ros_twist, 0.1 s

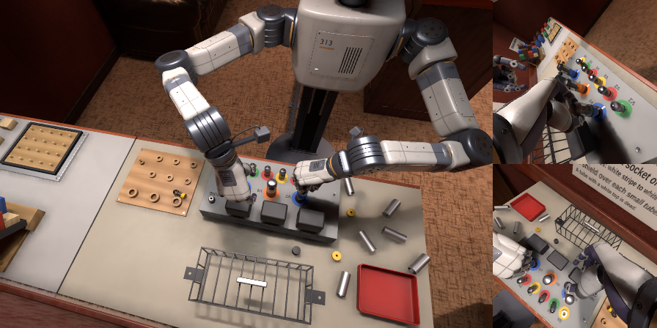R 582 -172 251, -42 23 -87, 90 25 -37, 26, tips 15 18 124, 15 76 126, 6 43 74, -10 40 66, -21 39 59. L 515 -34 157, 18 0 -98, 8 100 1, 16, tips 15 -25 124, 16 -66 125, 7 -45 63, -10 -43 56, -22 -41 51. Base. Camera 837 -103 854, -45 -14 -88, -23 97 -4

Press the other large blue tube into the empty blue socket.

right_twist: {linear: {x: 0.000, y: 0.000, z: 0.000}, angular: {x: 0.00, y: 0.00, z: 0.00}}
right_gripper: {position: 0.026}
right_thumb: {thumb_x: 0.000, thumb_y: 0.000, thumb_z: 0.000}
right_index: {index_x: 0.000, index_y: 0.000, index_z: 0.000}
right_middle: {middle_x: 0.000, middle_y: 0.000, middle_z: 0.000}
right_ring: {ring_x: 0.000, ring_y: 0.000, ring_z: 0.000}
right_little: {little_x: 0.000, little_y: 0.000, little_z: 0.000}
left_twist: {linear: {x: 0.004, y: -0.002, z: -0.010}, angular: {x: 0.04, y: 0.01, z: 0.00}}
left_gripper: {position: 0.000}
left_thumb: {thumb_x: 0.000, thumb_y: 0.000, thumb_z: 0.000}
left_index: {index_x: 0.000, index_y: 0.000, index_z: 0.000}
left_middle: {middle_x: 0.000, middle_y: 0.000, middle_z: 0.000}
left_ring: {ring_x: 0.000, ring_y: 0.000, ring_z: 0.000}
left_little: {little_x: 0.000, little_y: 0.000, little_z: 0.000}
cmd_vel: {linear: {x: 0.000, y: 0.000}, angular: {z: 0.00}}
